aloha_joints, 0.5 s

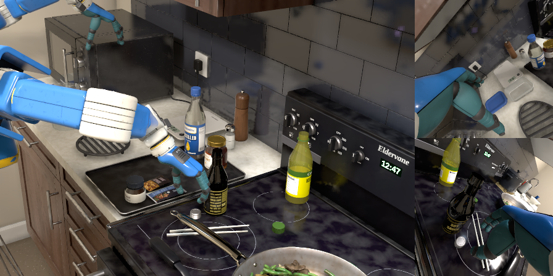R joints 54 95 -77 130 43 -80 133, 458 -413 91, 14 4 -99, 38 -92 2, 50, tips 15 15 124, 21 79 125, 4 79 125. L joints 70 64 -38 121 68 -98 64, 533 160 332, 0 0 -100, -100 0 0, 96, tips 15 12 123, 21 -106 124, 4 -106 125. Torso joints 711. Camera -280 -1404 855, 56 70 -44, 79 -61 3
[1.225, 1.125, -0.663, 2.118, 1.191, -1.713, 1.117, 1.00, 0.015, 0.012, 0.123, 0.021, -0.106, 0.124, 0.004, -0.106, 0.125, 0.944, 1.652, -1.351, 2.273, 0.750, -1.404, 2.314, 0.52, 0.015, 0.015, 0.124, 0.021, 0.079, 0.125, 0.004, 0.079, 0.125, 0.711]

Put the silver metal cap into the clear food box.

[1.215, 1.142, -0.653, 2.126, 1.201, -1.711, 1.111, 1.00, 0.015, 0.012, 0.123, 0.021, -0.106, 0.124, 0.004, -0.106, 0.125, 0.975, 1.464, -1.388, 2.134, 0.824, -1.563, 2.593, 0.52, 0.015, 0.015, 0.124, 0.021, 0.079, 0.125, 0.004, 0.079, 0.125, 0.711]
